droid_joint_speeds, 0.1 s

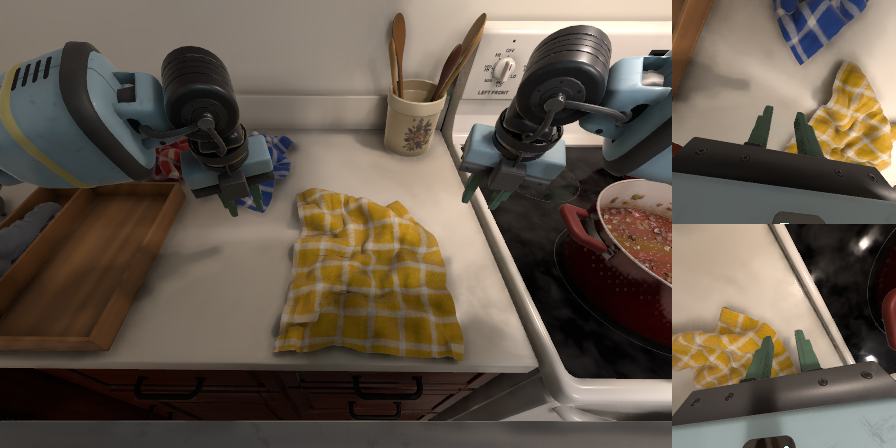R joints 115 48 -86 110 -96 92 -99, 501 -234 1048, 20 -5 -98, -33 -94 -3, 31. L joints 111 36 -84 106 -100 94 -90, 504 151 1029, 20 4 -98, 34 -94 3, 31. Torso joints 459. Base. Head 0 49. Camera 159 0 1373, 66 0 -75, 0 -100 0

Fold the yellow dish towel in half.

[-0.06, -0.14, -0.01, -0.06, 0.01, 0.07, 0.75, 0.72, -0.06, -0.21, 0.00, -0.14, 0.03, 0.08, 0.73, 0.72, 0.000, 0.000, 0.000, 0.00, 0.00, 0.00]
